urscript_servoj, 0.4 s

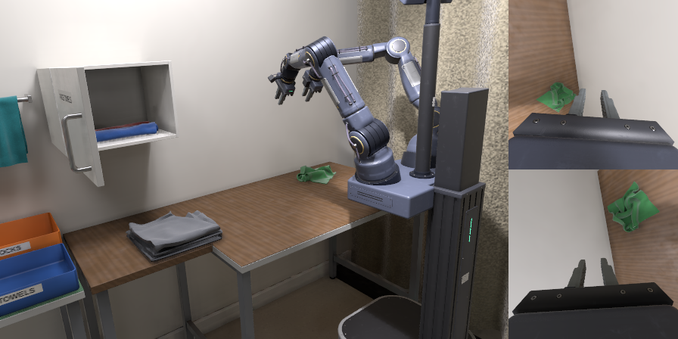R joints -28 38 15 71 -60 66 -25, 606 -7 455, 63 -12 -77, -75 15 -64, 28. L joints -8 26 12 78 -36 46 -72, 634 139 455, 64 -12 -76, 75 -14 65, 28. Torso joints 591. Base. Camera -810 1303 665, 79 -55 -28, -58 -81 -6
servoj([-0.4857, 0.6596, 0.2573, 1.2353, -1.0417, 1.1539, -0.4353]) # right
rq_move(190) # right
servoj([-0.1354, 0.4463, 0.2180, 1.3585, -0.6238, 0.7944, -1.2592]) # left
rq_move(190) # left
set_torso([0.591])
set_base([0.000, 0.000, 0.0000])

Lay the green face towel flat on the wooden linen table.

servoj([-0.4883, 0.6597, 0.2571, 1.2249, -1.0376, 1.1616, -0.4431]) # right
servoj([-0.1358, 0.4458, 0.2212, 1.3493, -0.6213, 0.8044, -1.2632]) # left
set_torso([0.573])
